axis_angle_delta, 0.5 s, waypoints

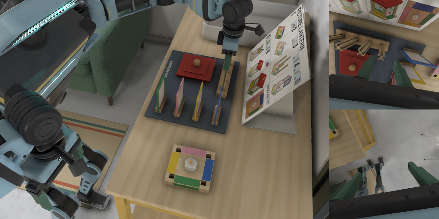R 365 -257 291, 0 0 -100, 0 -100 0, 110. L 561 404 169, 1 -1 -100, 14 -99 1, 46. Base. Camera 695 -487 904, -26 61 -75, 92 39 0

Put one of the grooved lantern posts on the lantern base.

right position: 0.0 0.0 0.1
left position: 0.0 0.8 -5.9; rotation: 0.45 0.11 -0.89 1.0
base: 0.0 0.0 0.0
